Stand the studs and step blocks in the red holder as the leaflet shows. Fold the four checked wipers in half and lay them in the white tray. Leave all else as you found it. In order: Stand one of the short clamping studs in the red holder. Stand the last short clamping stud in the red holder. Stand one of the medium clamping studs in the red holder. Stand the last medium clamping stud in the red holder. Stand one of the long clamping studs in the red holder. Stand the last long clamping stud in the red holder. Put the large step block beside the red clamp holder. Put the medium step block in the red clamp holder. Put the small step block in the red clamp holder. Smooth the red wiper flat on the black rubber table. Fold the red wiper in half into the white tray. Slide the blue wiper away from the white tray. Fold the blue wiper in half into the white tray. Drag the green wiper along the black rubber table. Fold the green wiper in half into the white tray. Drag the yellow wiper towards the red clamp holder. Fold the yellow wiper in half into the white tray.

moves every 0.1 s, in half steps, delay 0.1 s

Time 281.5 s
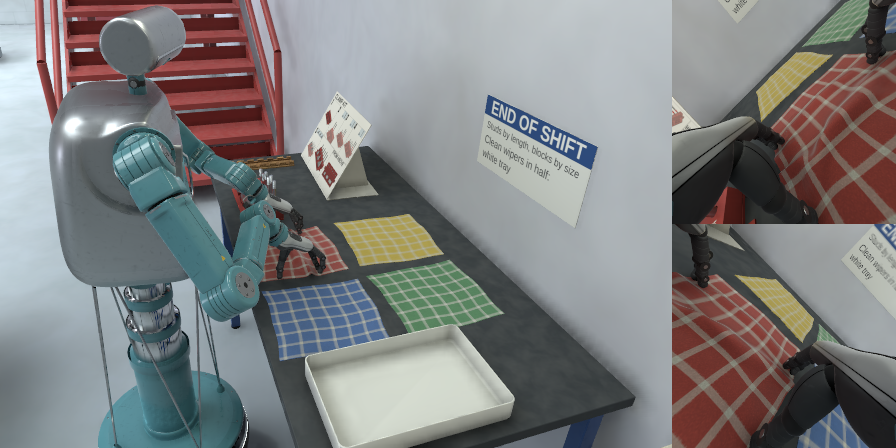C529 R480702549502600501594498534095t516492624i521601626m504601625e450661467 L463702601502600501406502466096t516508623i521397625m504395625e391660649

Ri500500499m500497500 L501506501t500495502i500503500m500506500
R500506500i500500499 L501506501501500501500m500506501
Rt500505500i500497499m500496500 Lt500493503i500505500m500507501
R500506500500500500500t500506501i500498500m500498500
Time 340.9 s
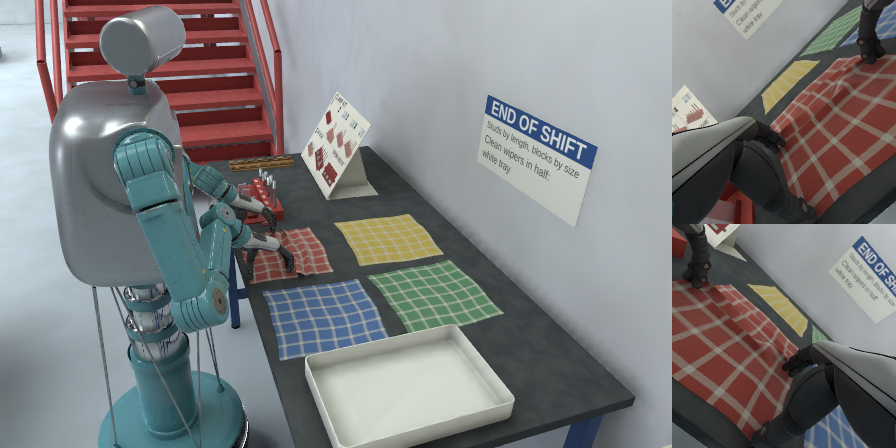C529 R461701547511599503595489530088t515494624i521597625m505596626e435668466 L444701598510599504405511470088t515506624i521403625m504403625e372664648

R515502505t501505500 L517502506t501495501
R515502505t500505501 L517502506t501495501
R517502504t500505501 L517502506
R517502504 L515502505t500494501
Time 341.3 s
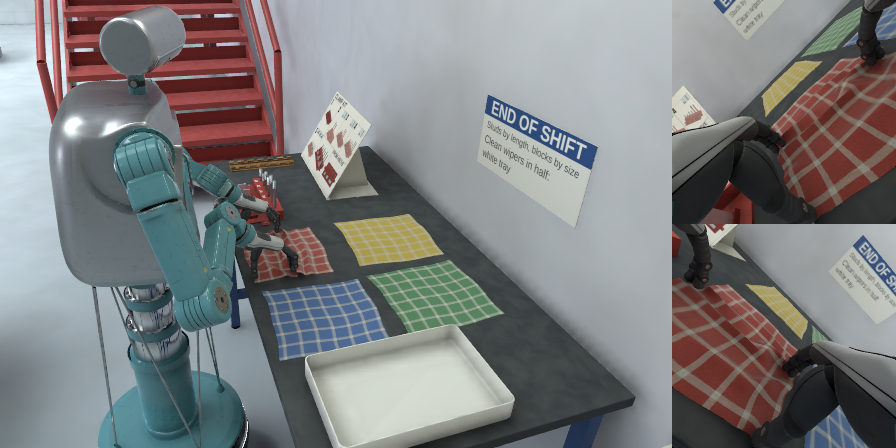C529 R464701548511599503595489530087t515495624i521597625m505596626e437668467 L448701599511599504405511470087t516505624i521403625m504403625e374664648

R514502503t500506501 L513502505
R510502502 L511502503
Lt500493501
R504502502t500505501
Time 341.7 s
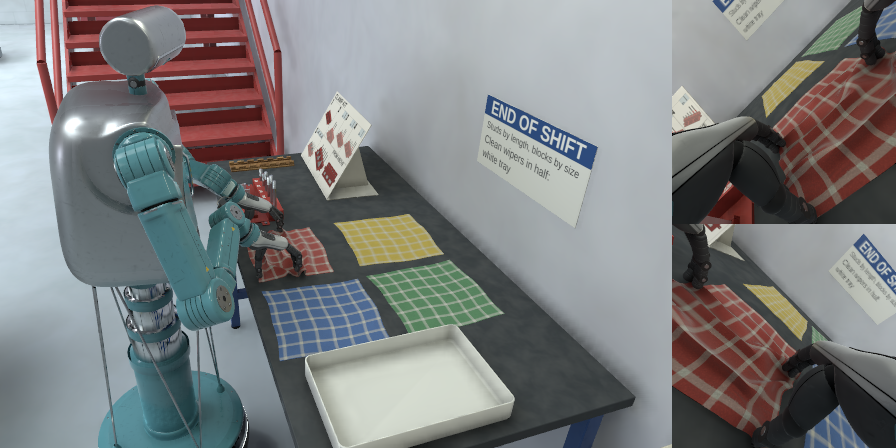C529 R466701549511599503595489530086t515496624i521597625m505596626e438668467 L450701600511599504405511470087t516505624i521403625m504403625e375664648

Lt500493502
Rt500505501
hold
hold
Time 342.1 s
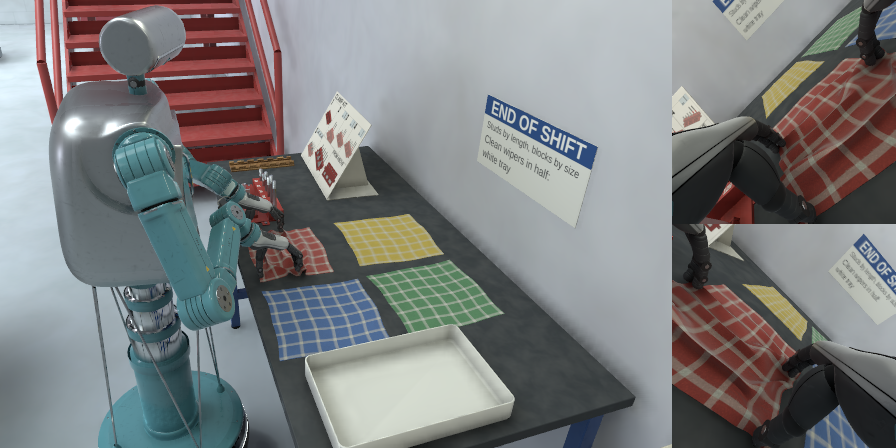C529 R466701549511599503595489530085t515497624i521597625m505596626e438668467 L450701600511599504405511470085t515503625i521403625m504403625e375664648

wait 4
R500504500
R499504499t500504501 L499502501t500494500
R496504498 L497504500
R490504495 L493504498
R485504495t500502501 L489504497
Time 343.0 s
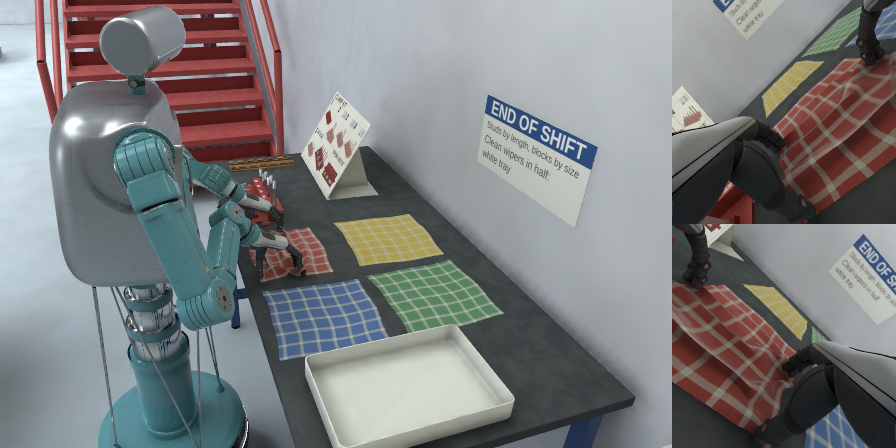C529 R466701549511599503595489530083t515498625i521597625m505596626e438668467 L449701600511599504405511470084t515502625i521403625m504403625e375664648

R483506494 L483504496t500497500
R482506495t500496500 L482506495t499500500
R480508493t500493499 L482506495t499503500
R479508492t500490498 L480506493t499507500
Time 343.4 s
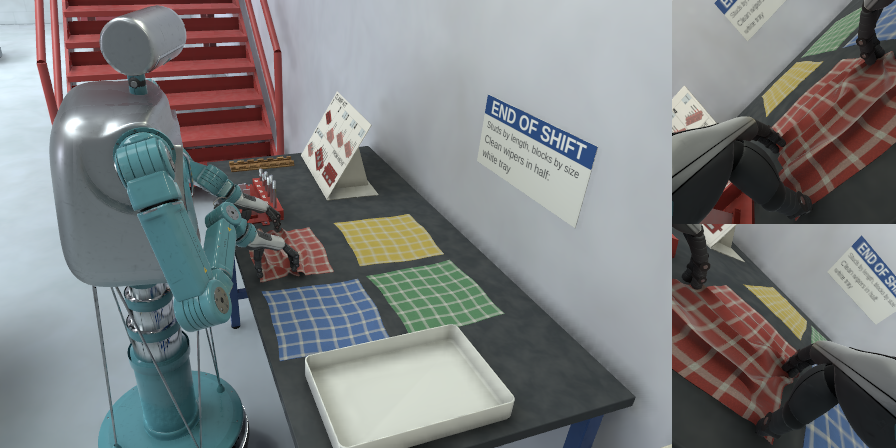C529 R463701548511599503595489529077t515505626i521597625m505596626e436668466 L447701599512599504405512470076t515494625i521403625m504403625e372664647

R479506492t500489498 L479506495t500510499
R478506493t500488497 L480508496t500511499
R482506495t500490498 L483508496t500511498
R489506497t500492498 L486508497t500511498
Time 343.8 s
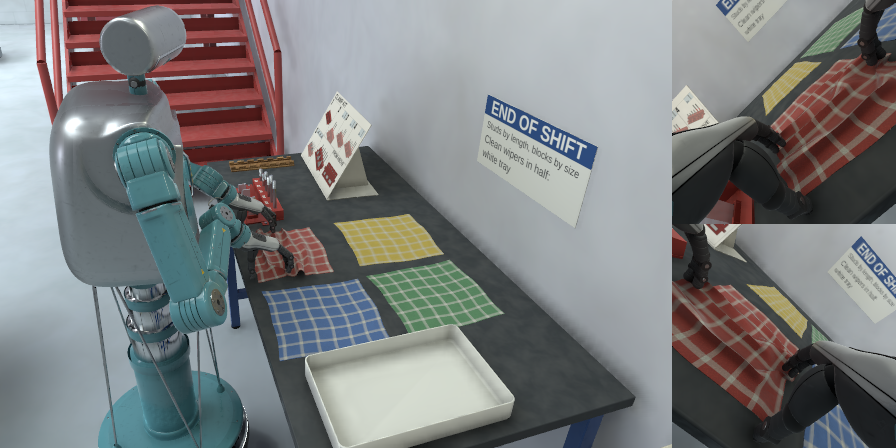C529 R459701547511599503595489529085t515497625i521597625m505596626e433669465 L444701598512599504405512470079t515497625i521403625m504403625e370664647

R493506498 Lt500512498
Lt500511498
Rt500496499 Lt500510498
Rt500497499 Lt500509498
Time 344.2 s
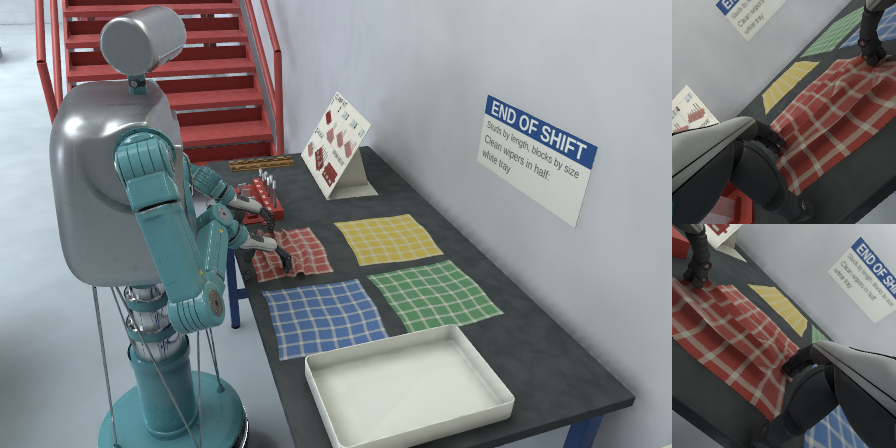C529 R459701547511599503595489529088t515494624i521597625m505596626e433669465 L443701598511599503405512470085t515503624i521403625m504403625e370664647

R496504498t500498499 L496506498t500507499
R499502499t501499500 L497502500
R500498500t501500500 L500498500501500501500t500504499
R507492502500500503500 L507492502500500503500t500501500
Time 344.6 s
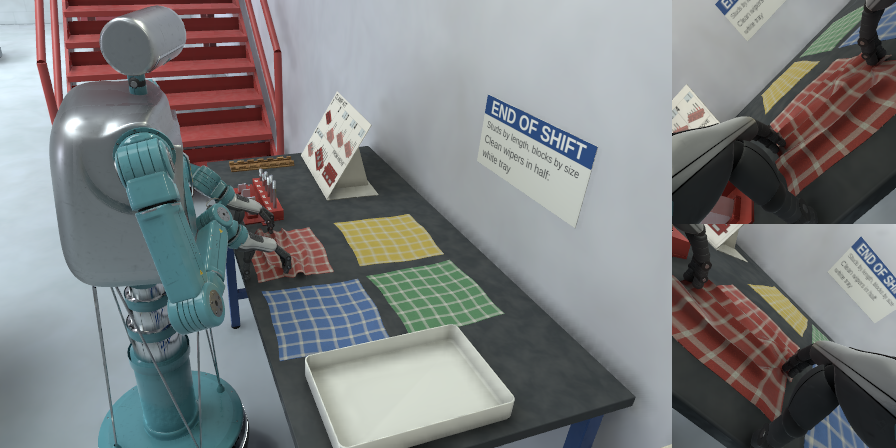C529 R458701546511599503595489529089t515493623i521597625m505596626e433669465 L442701598511599504405511470092t515510623i521403625m504403625e370665647

R514482506498500504500t500502501 L515482505498502504500t500497501
R524478508498500507500t499503501 L522478507498502507500t500494501
R531476510498500510500 L529478508498500510500t500494501
R536480510497500511500 L538482509497500511500
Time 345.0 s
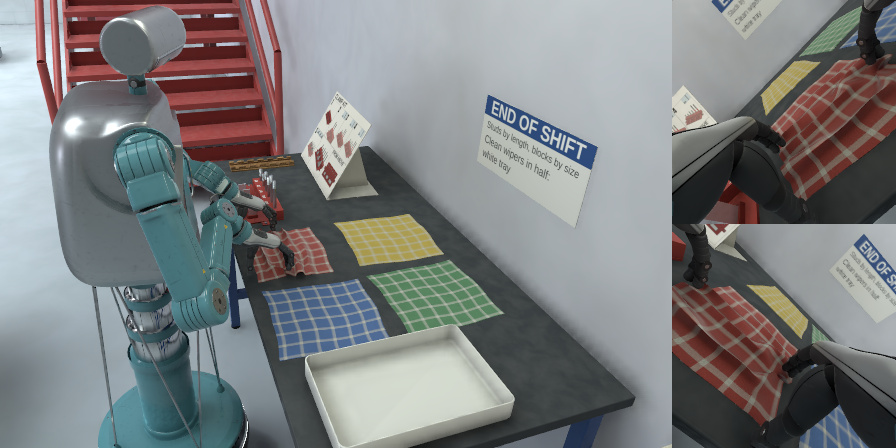C529 R461698547508600502595492530087t516495624i521597625m505596626e436669467 L445698598507600503405508471090t515508624i521403625m504403625e373664647

R542486510495500513500 L542486508497500514500
R542494510495500513500 L542492508497500514500t500499500
R539498510497500511500 L538498506495502513500
R531506507498500510500e522492509 L528506504497502508500
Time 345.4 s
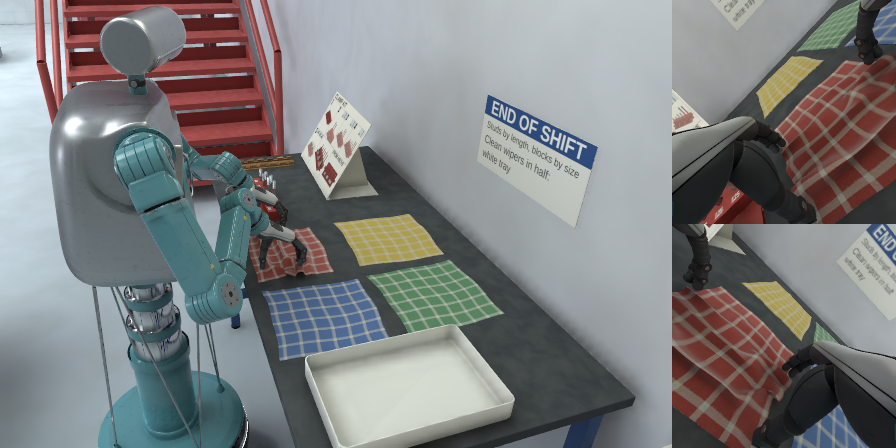C529 R470695550498600499595503530086t515496624i521597625m505596626e443667473 L454695600497600500404497471086t515504624i521403625m504403625e384664646

R520514504 L517514504498500504500
R508518500 L510518502
R503520500500500500500 L503520500e498498504
R500518500 L500518500
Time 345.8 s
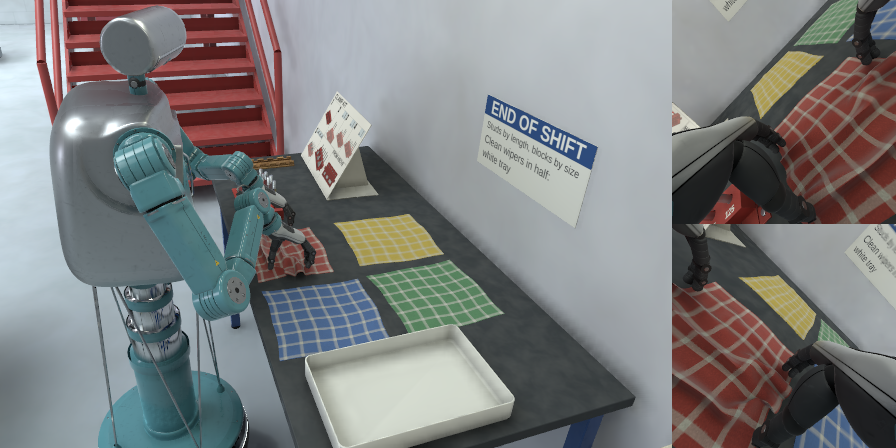C529 R473697550494600498595506530086t515496624i521597625m505596626e444667473 L457697601494600499405494471085t515503624i521403625m504403625e386664645

R500512500 L500512500500500500500
R500506500
hold
L500502500
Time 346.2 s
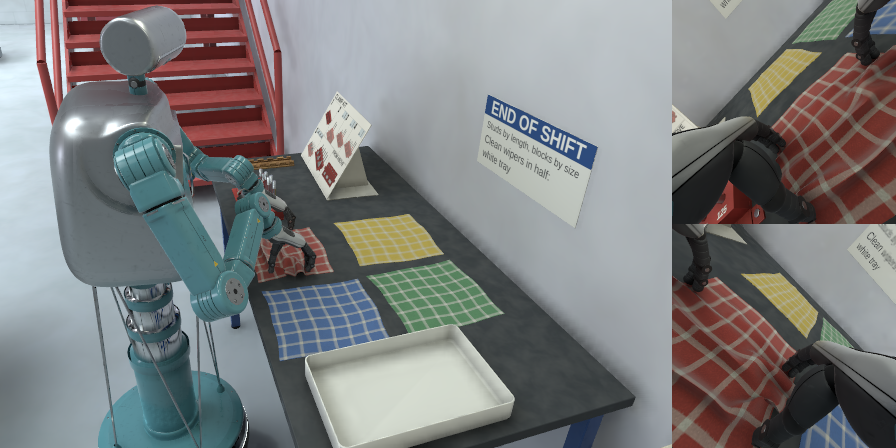C529 R473700550494600498595506530086t515496624i521597625m505596626e443667473 L457700601494600499405494471085t515503624i521403625m504403625e386664645

hold
hold
hold
R500502500 L499502501
R500504500 L499504501
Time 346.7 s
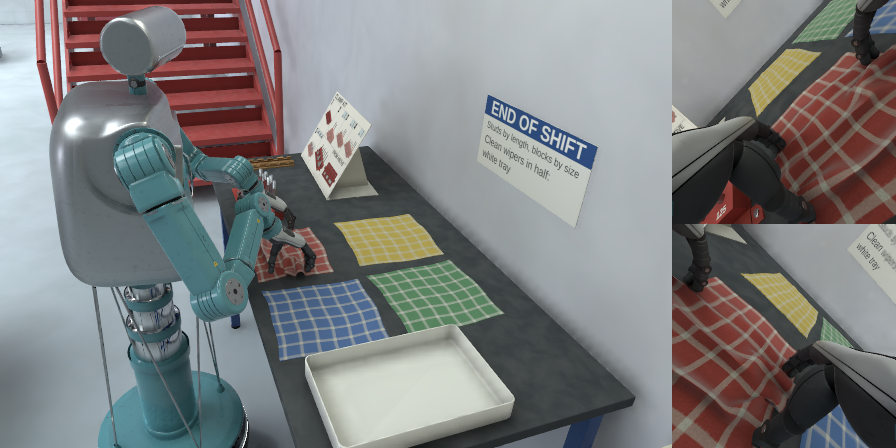C529 R473700550494600498595506530086t515496624i521597625m505596626e443667473 L457700601494600499405494471085t515503624i521403625m504403625e385664645

R500506500 L500506500
L500506500
R500504500 L500504500
R500504500 L500506500
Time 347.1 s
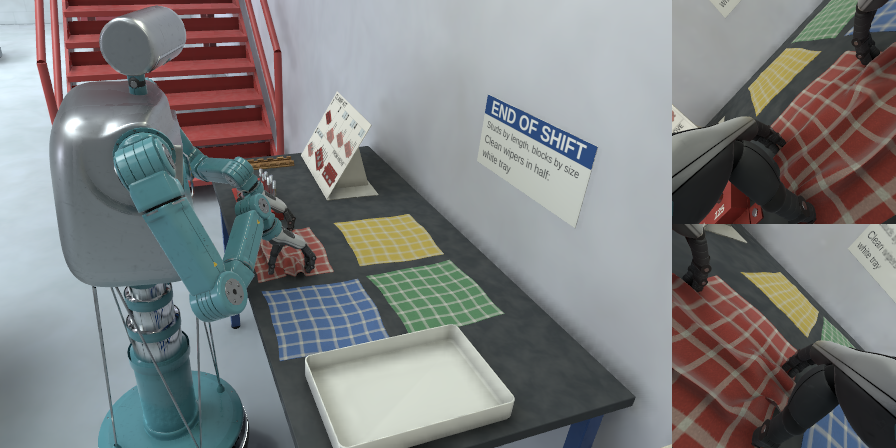C529 R473701550494600498595506530086t515496624i521597625m505596626e443667473 L457701601494600499405494471085t515503624i521403625m504404625e385664645

R500506500m499501500
hold
R499504499m499501500 Lm500498501
R501502499
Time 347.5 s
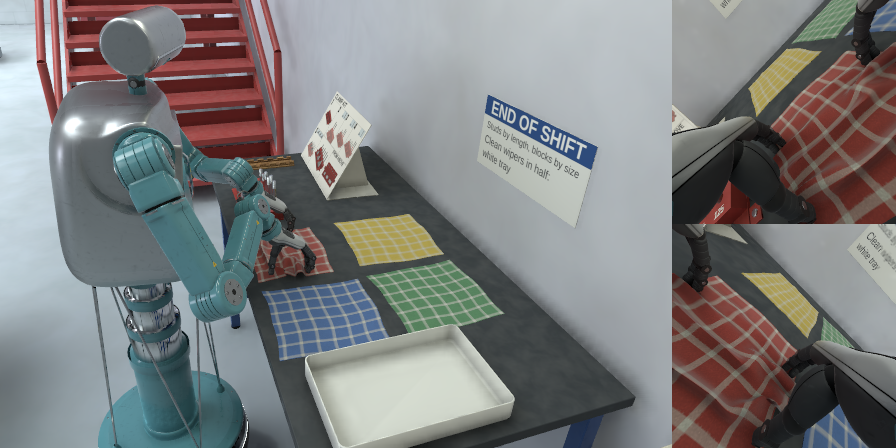C529 R473701551495600498595505530086t515496624i521597625m504596625e443667472 L457701601495600499404495471085t515503624i521403625m504404625e385664645

R506504500m500501500 L504504502m499498501
R511504503 L511506503
R515504505m500502500 L515506505
R520504507m500504500 L520506507m500494500
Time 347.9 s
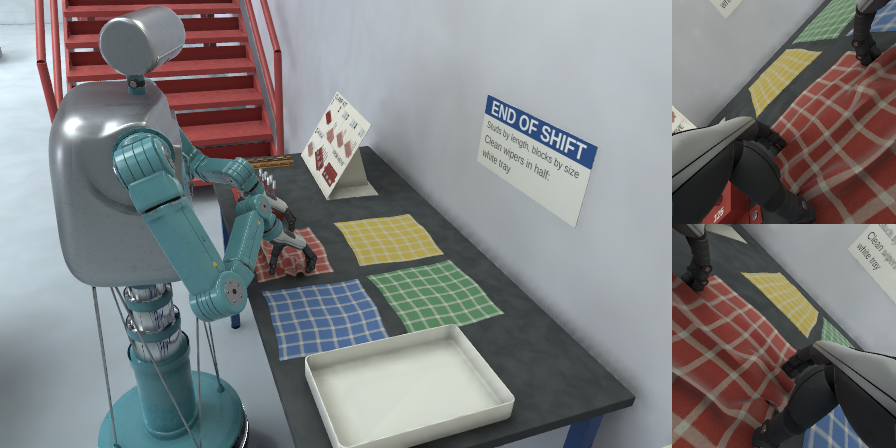C529 R474701551495600498595506530084t515496624i521597625m504594625e443667473 L458701601495600499404495471083t515503624i521403625m504408625e385664645

R521504505m500506500 L521504508
R521504505 L521504508m500490500
R520504507m500508500 L520506507m500489500
R520504507 L520506507
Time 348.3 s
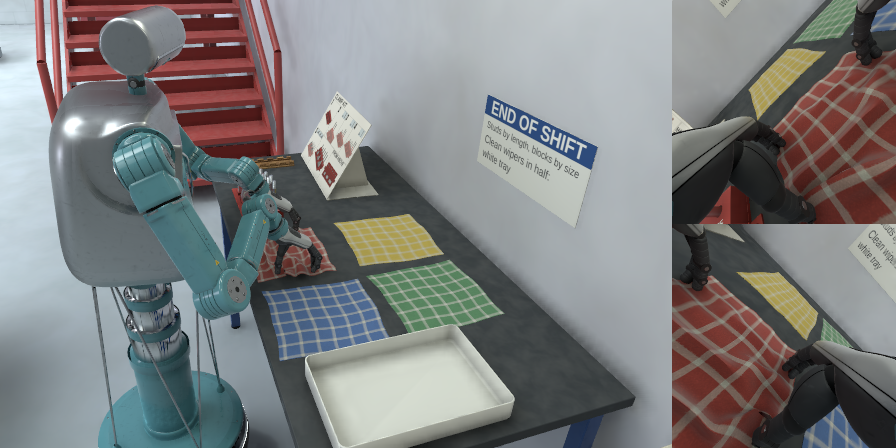C529 R478701552495600498595506530084t515496624i521597625m504593625e445667474 L462701602494600499404494471083t515503624i521403625m504407625e387664645

R520504507m500509501 L522504507i500501500m500489500
R522504507m500508501 L522506507m500489500
R521506505m500508501 L521506508m500489500
R521506505m500509500 L521506508
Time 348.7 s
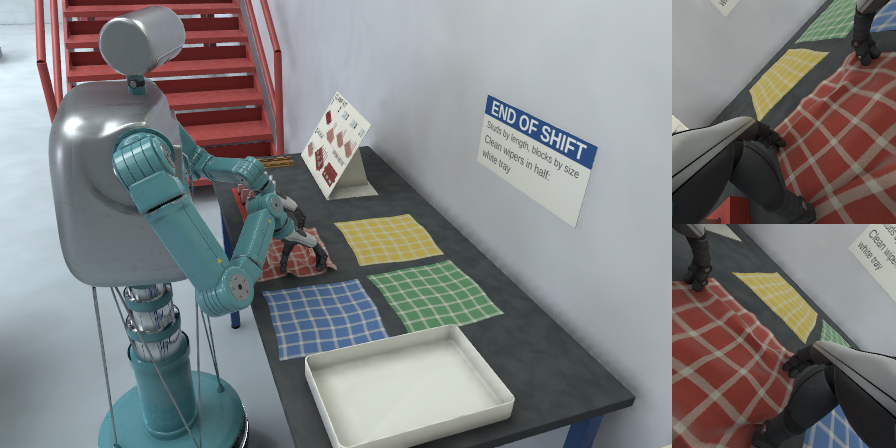C529 R482701553495600498595505530085t515496624i521597625m504595625e446666476 L465701603494600499404494471084t515503624i521404625m504404625e390664644

R522506507m500510500 L521506508
R522506507 L521506505i500499500m500491500
R521506505m500510500 L520506507m500493500
R521506505m500510499 L520506507i500497500m500495500
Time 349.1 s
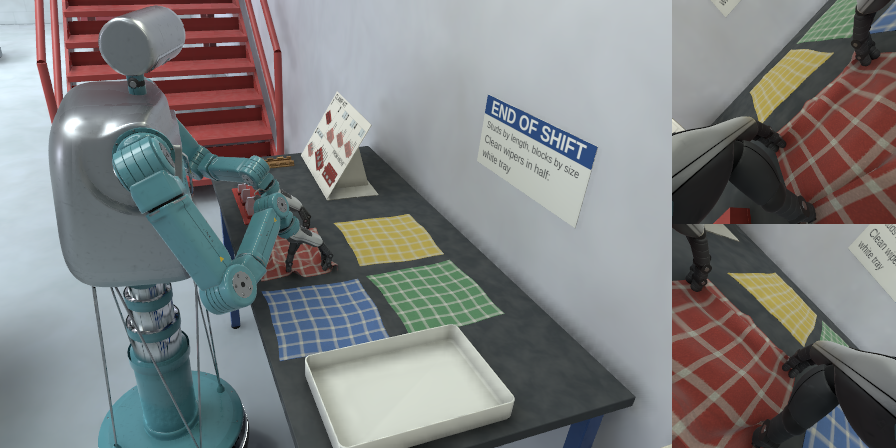C529 R485701554495600498595505530085t515496624i521597625m504595626e448665477 L469701604495600499404495471086t515503624i521405625m504400626e392663644

R518506505 L518506508
R513504505m500510499 L514506506i500499500m500495500
R508504503 L508506503i500501500
Rm500507500 Lm500495500
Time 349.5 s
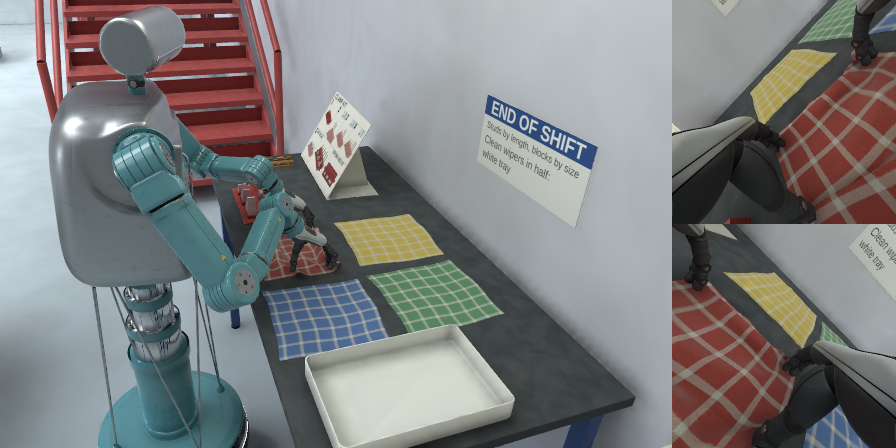C529 R488701555495600498595505530088t515496624i521597625m504600625e449665478 L472701605495600499404495471086t515503624i521403625m504402626e394663644

Rm500505500
Rm500504500
Rm500503500
R501502501 L501504501
R501500501m500502501 L501500501m499495499
R500494500500500503500m500501501 L501496501
R499490499 L500492500
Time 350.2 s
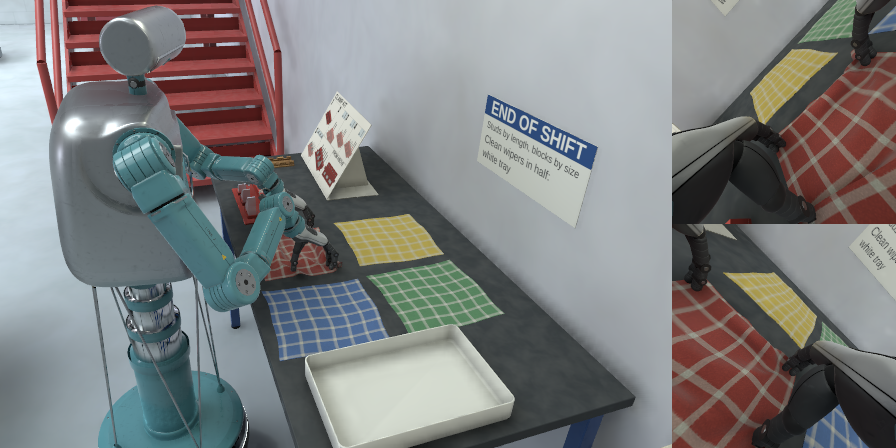C529 R488701555495600498595506530088t515496624i521597625m504600626e449665479 L472701605494600499404494471087t515503624i521404625m504400625e394663644

R494490497500498503500m500499500 L494490497498498504500m500500499
R487494495498498504500m500496500 L486492494497498506500m501504500
R486498494498498507500 L483496494497498506500
R486500497 L482502495498498504500m500504501
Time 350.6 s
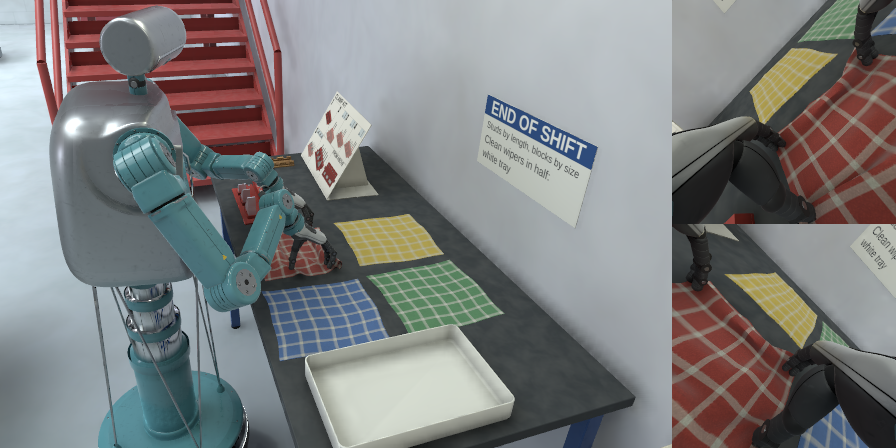C529 R487699554492600497595508530087t515496624i521597625m504599626e449665478 L470699604492600498405491470086t515503624i521404625m504400625e394663644

R492502497 L487504495498498504500
R494504497499500501500 L493506498
R499504499
L500502500
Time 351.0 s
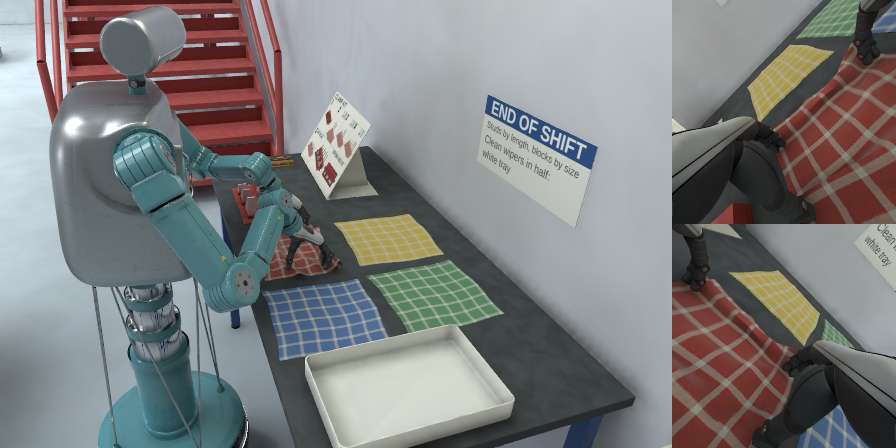C529 R485700553490599497595510531086t515496624i521597625m504598626e449665478 L468700604489599497406489469085t515503624i521404625m504403625e393663643

hold
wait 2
R499502501 L500502500
R499504501 L500504500
hold
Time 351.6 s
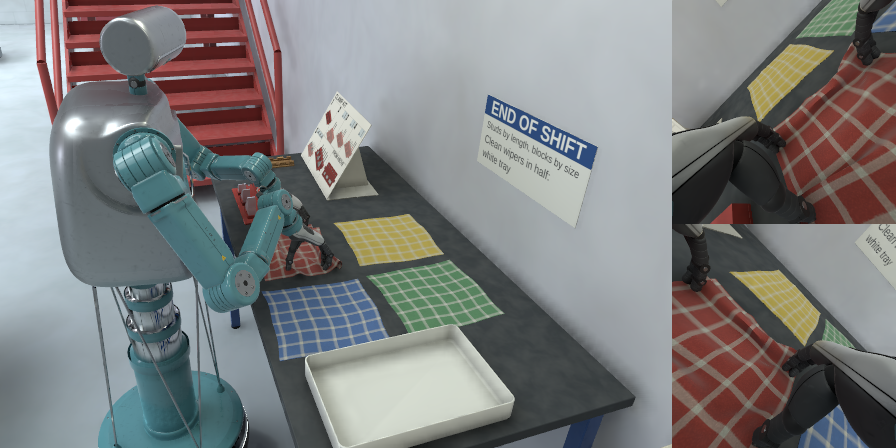C529 R485700554490599497595510531086t515496624i521597625m504598626e449665478 L468700604489599497406489469085t515503624i521404625m504403625e393663643

R500504500 L500504500
R499506499m500499499 L500506500
R499506499
Lm501499500
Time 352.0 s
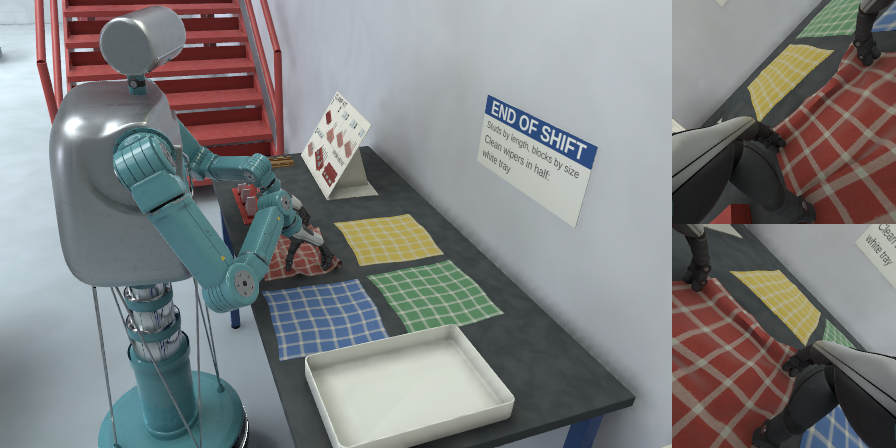C529 R485701554491600497595510531086t515496624i521597625m504598625e449665478 L468701604490599497405489469085t515503624i521404625m504404625e393663643

hold
L497504500
R499504499m500498501
R494504497 L494504497
R490504495 L490504495m500499501
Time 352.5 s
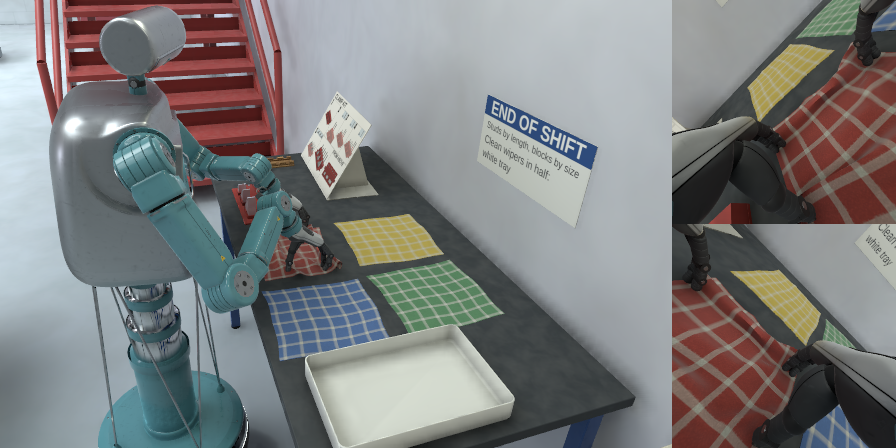C529 R485701554491600497595510531086t515496624i521597625m504598625e448665478 L468701604490599497405490469085t515503624i521403625m504403625e393663643

R487504495 L487504495
R485504495m500496501 L485504495499500501500
R483504494m500495501 L482506495m501504500
R483504494500500503500 L482506495
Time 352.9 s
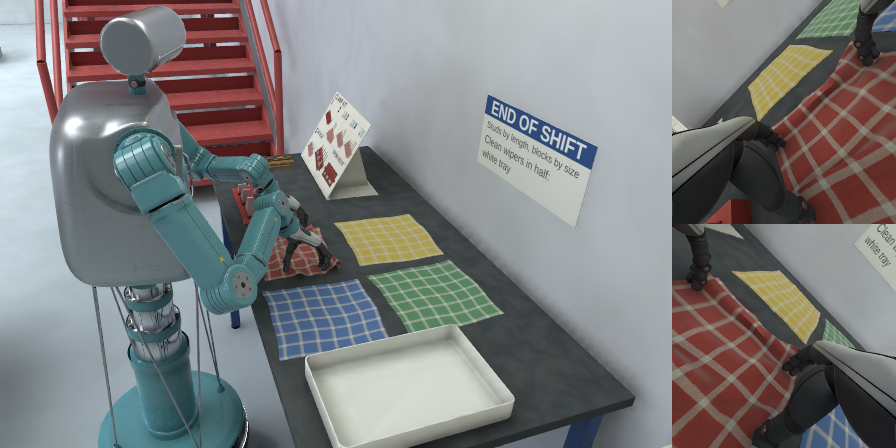C529 R483701553491600497595509531087t515496624i521597625m504600625e448666477 L466700603491600497405490469087t515503624i521403625m504398625e392664643

R483504494m500494500 L482504495m501507501
R483504494m500493500 L483504494m500507501
R483504494 L483504494m500507501
R483504494 L482506495m500507501
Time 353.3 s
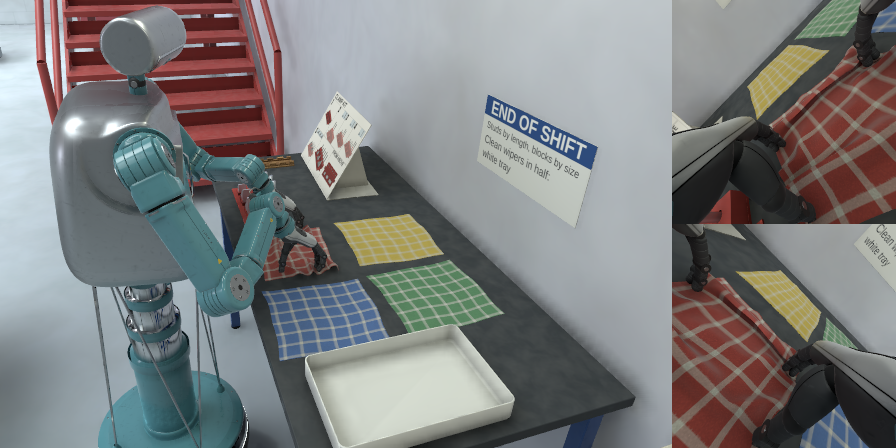C529 R480701552491600497595510531086t515496624i521597625m504598625e446666475 L463701602491600497405490469086t515503624i521403625m505400625e390664644

R486502494 L483506496
R487504495 L486504497m500507500
Lm499507500
Lm499506500
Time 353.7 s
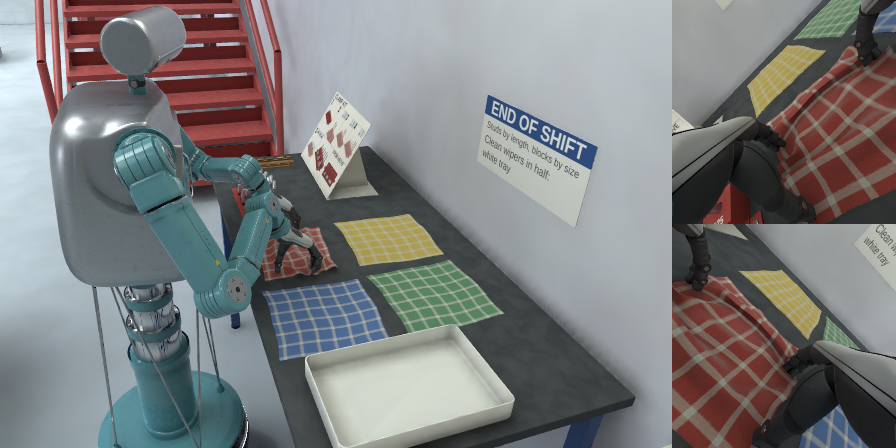C529 R477701551491600497595510531085t515496624i521597625m504596625e445667474 L460701601491600497405490469085t515503624i521403625m505402625e388665644

hold
hold
R496498498m501497501 L497500500
R496494498t500502500i500499501m500498501 L497494500t500499500i500501500m500505501
R499484499m500499500 L497484500
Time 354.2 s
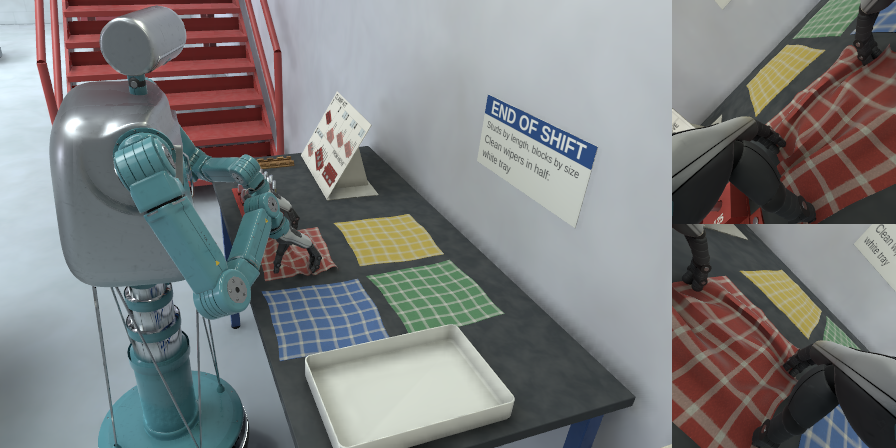C529 R477700551490599497595510531085t515496624i521597625m504595626e445667474 L460700601490599497405489469083t515503624i521404625m504406625e388665644

R500476500t500502500i500496501m500498500 L499476501t500497500i500503500m500503500
R494474500t500502500i500498500m500500499 L497476500t500496500
R487478498t500509501i500494501m500497500 L493478498t500491501i500506501m500502499
R479486495t500504500i500498500m500496500 L486486497t500496500i500505500
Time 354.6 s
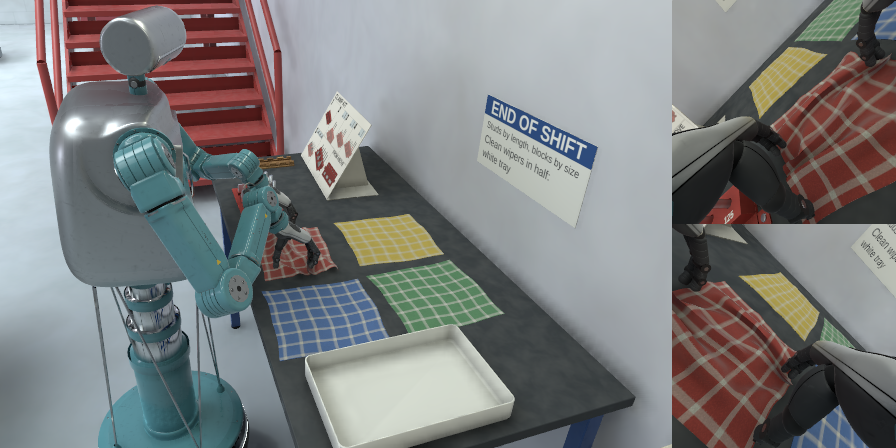C529 R475695551490599497595510531078t515501625i521593626m504593625e446666475 L459695601490599496406489469075t515498624i521407625m504410625e389664644

R472494493500498500500t500503499i500495499m500495500 L482494498501500499500t500494501m500502500
R469500493t500501499i500494499m500495500 L478500496t500486500i500509500m500506500
R468500492500500497500t500503500i500497500m500495500 L478500496501498499500t500497500i500502500m500505500
R466502493500500497500t500506500i500495500m500495500 L478502496t500500499i500505500m500505500
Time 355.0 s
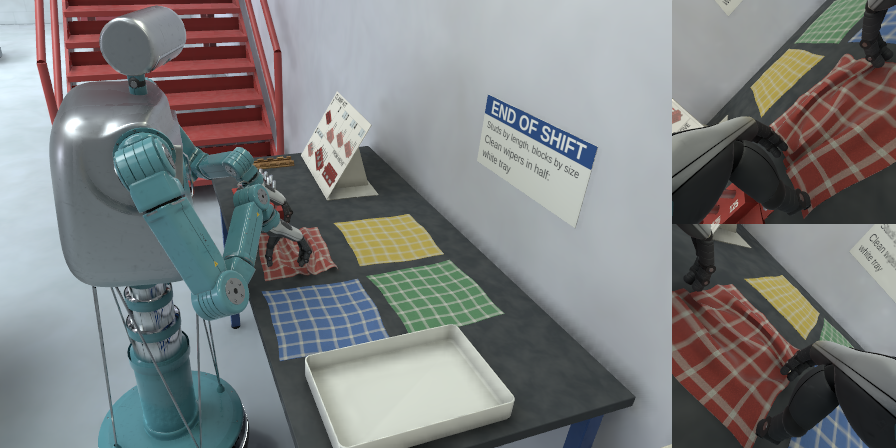C529 R470695549490599497594510532068t515504624i521587625m504588625e444667474 L455695600491600497405490469059t515489625i521415626m504414625e387664644

R466502493i500495500m500495500 L476502498t500499499i500504500m500505500
R466502493500498500500t500505500i500496500m500495500 L476502498500500497500t500497500
R468502492t500505500i500495500m500496500 L478502496t500496500i500504500m500503500
R471502492t500502500i500499500m500499500 L480502496501498499500t500494500i500504500m500502500
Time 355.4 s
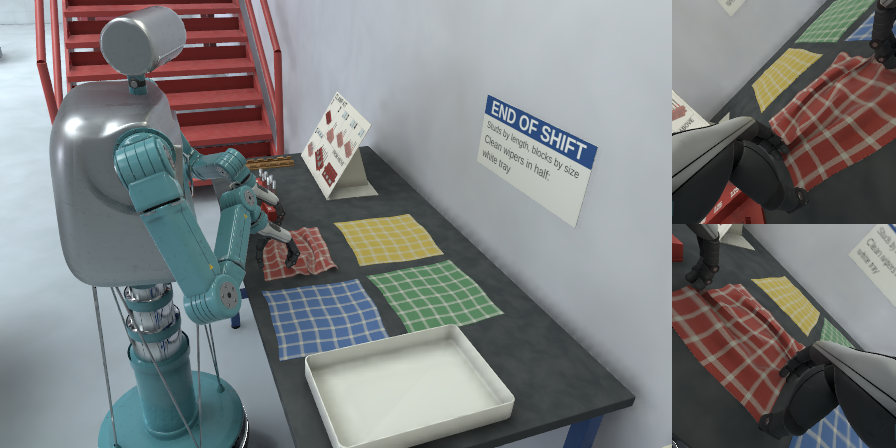C529 R463695548492600497594509532057t515510624i521582626m504582625e440668472 L450695599492600497406492468053t515488624i521419626m504420625e383665645

R475502493t500508499i500494499m500497499e493500493 L483502496t500489499i500507499m500504499
R480500496t500501500i500499500m500499500 L487500498t500499500i500501500m500501500
R489500497t500504500i500497500m500498500 L492500500t500503500i500498500m500499500
R494500500t500499500i500501500m500500501
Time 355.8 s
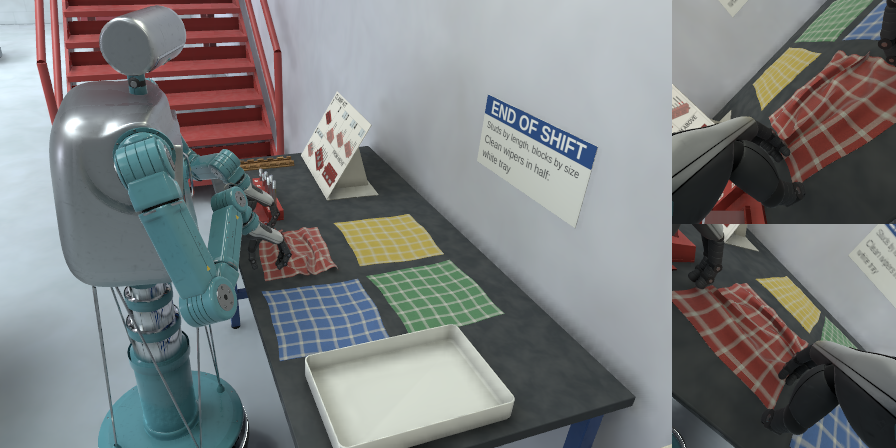C529 R458695546492600497594509532049t515515624i521579625m504579625e438669470 L447695599492600498406492467046t515483624i521422625m504422625e380665645

hold
Rt500499500
hold
Rm500500499
L503500500
R503500500500500497500 B499500500
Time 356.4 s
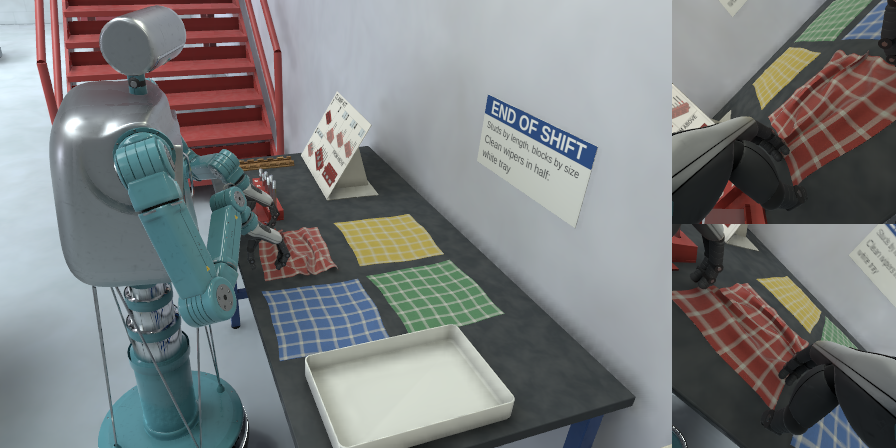C529 R458695547492600497594509532050t515515624i521579625m504579625e438669470 L447695599492600498406492467050t515486624i521421625m504421625e380665645

R506500500 L506500500 B497500500
R507500502500500500500 L507500502 B496500500
R510500502 L511500503 B495500500
R514500503 L514500506 B494500500
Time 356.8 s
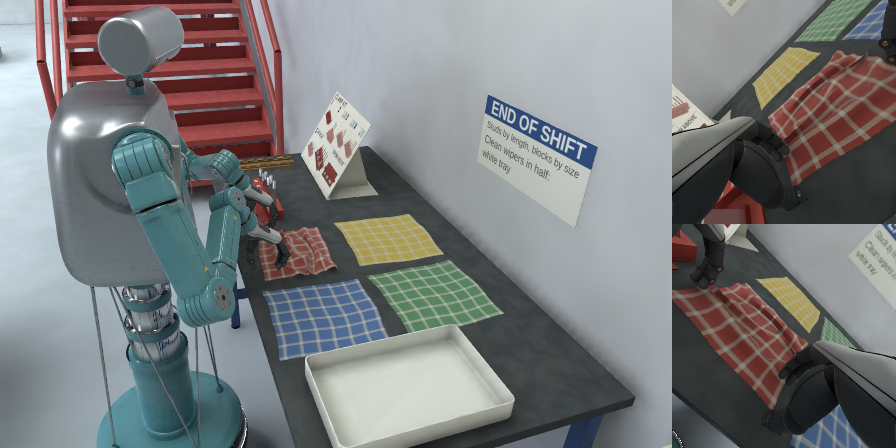C529 R458695546492600497594508532050t515515624i521579625m504579625e437669470 L447695599492600498406492467050t515486624i521421625m504421625e380665644

R515502505 L515500505 B492500501
R517500506 L517500504 B491500501
R520500507 L518500505 B490501500
R524500505 L522500507e515494505 B489501500
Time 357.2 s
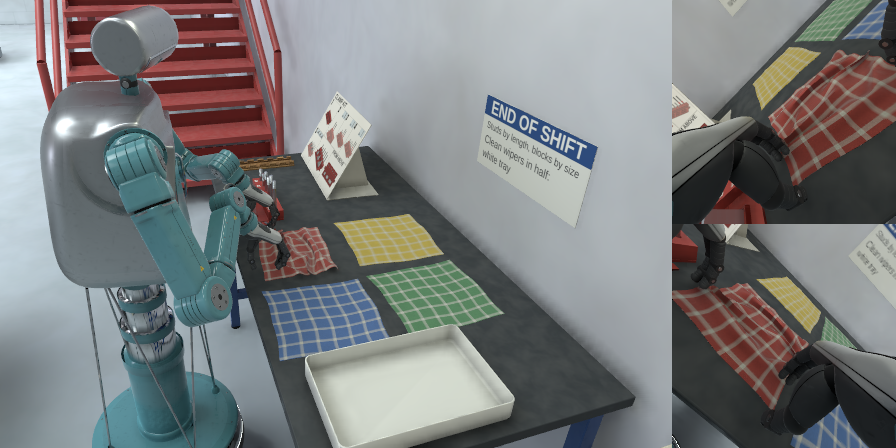C529 R458695547492600497594508533050t515515624i521579625m504579625e435668470 L447695599492600498406492467050t515486624i521421625m504421625e378665643

R524500505 L525500507 B488500501
R525500507 L525500507 B487500501
R528500507 L528500507 B486500500
R528500507 L529498508 B486500500
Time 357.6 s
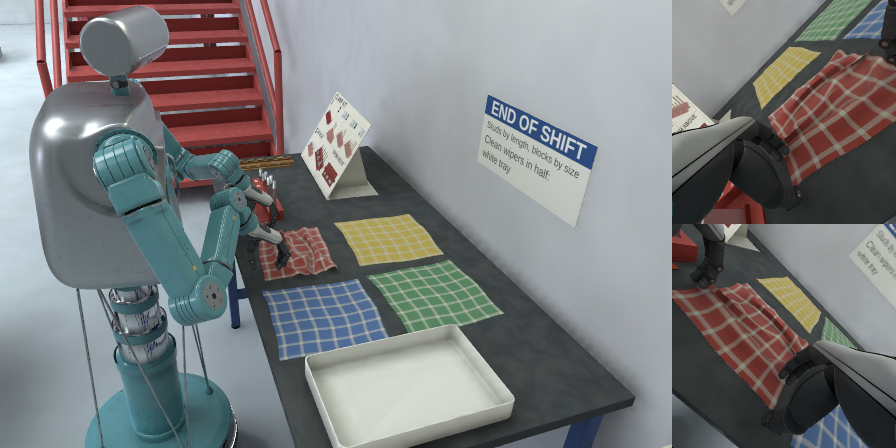C529 R458695546492600497594508533050t515515624i521579625m504579625e433667470 L447695599492600498406492467050t515486624i521421625m504421625e377664642

R529500508 L529500508 B485501501
R532498508 L532500508 B484501501
R531500510 L532500508 B484500501
R531500510 L532500508500502500500 B484500501
